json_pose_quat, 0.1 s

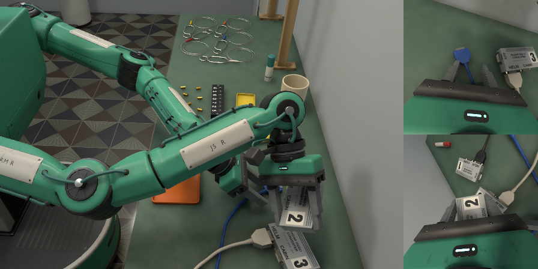R 836 -376 134, 20 -61 -77, -77 38 -51, 65. L 791 -222 22, 73 -5 -68, 0 -100 7, 54. Camera 669 -753 696, -3 73 -68, 100 5 1
{"right": {"position": [0.836, -0.376, 0.134], "rotation": [0.056, 0.443, -0.829, 0.336], "gripper": 0.065}, "left": {"position": [0.791, -0.222, 0.022], "rotation": [0.033, 0.917, 0.017, 0.398], "gripper": 0.054}}

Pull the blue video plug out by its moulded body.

{"right": {"position": [0.836, -0.376, 0.135], "rotation": [0.055, 0.443, -0.830, 0.335], "gripper": 0.055}, "left": {"position": [0.778, -0.220, 0.046]}}
